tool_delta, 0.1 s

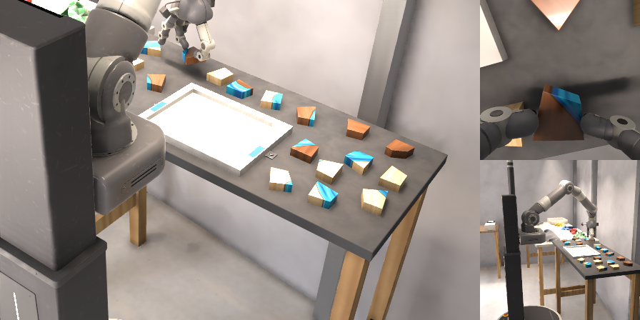R -57 860 1650, 1 100 0, -61 0 79, 40, tips 0 -33 158, 30 101 173, 0 30 160, -30 103 172. Base. Camera 926, 5 59 81, 100 -9 0

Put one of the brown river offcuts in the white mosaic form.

R507485494500500537485t500507497i500496502m500490496r500495503 B500500500
